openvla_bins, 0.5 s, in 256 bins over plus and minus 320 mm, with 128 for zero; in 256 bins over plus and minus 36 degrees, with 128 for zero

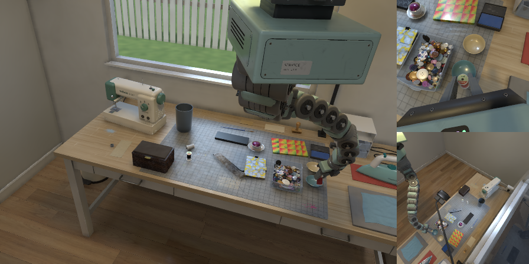R 600 217 1497, -9 51 85, 97 -15 19, 29. Base. Camera 1060, 4 -84 -55

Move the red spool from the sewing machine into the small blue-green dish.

127 123 135 177 152 162 0 128 128 128
